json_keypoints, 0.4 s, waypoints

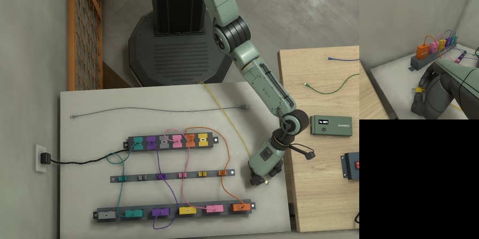R 763 259 867, 38 19 -91, 45 -89 0, 9, tips 22 36 128, 23 77 131, 8 52 89, -14 48 80. Base. Camera 818 -55 2269, -20 1 -98, 5 100 0
{"arm": {"points": [717.2, 235.7, 976.1, 756.1, 271.5, 867.4, 769.2, 245.5, 867.4], "thumb": [21.8, 36.3, 128.3], "index": [23.3, 76.6, 131.1], "middle": [8.2, 52.1, 89.4], "ring": [-13.8, 48.4, 79.7]}, "base": [0.0, 0.0, 0.000]}

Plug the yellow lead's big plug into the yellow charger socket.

{"arm": {"points": [737.0, 209.8, 966.4, 758.1, 258.6, 857.8, 781.0, 239.8, 857.9], "thumb": [21.7, 36.2, 128.3], "index": [23.8, 77.1, 131.2], "middle": [8.2, 52.2, 89.6], "ring": [-13.7, 48.4, 79.8]}}
